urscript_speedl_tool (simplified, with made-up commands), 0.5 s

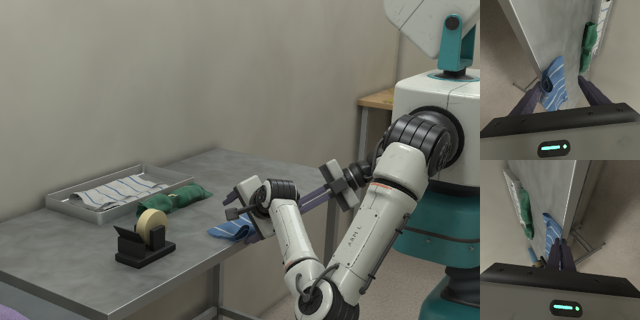R 149 609 1628, -85 53 -4, 50 79 -34, 4. L 18 578 1480, -29 53 80, -51 -79 34, 92. Base. Camera 1446, 1 28 96, 100 -3 0

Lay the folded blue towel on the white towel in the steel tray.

right: speedl(in_tool([0.000, 0.000, 0.000, 0.00, 0.00, 0.00]), a=5)
right: rq_move(252)
left: speedl(in_tool([-0.001, -0.022, 0.000, 0.00, 0.00, 0.00]), a=5)
left: rq_move(107)
set_base([0.000, 0.000, 0.000])
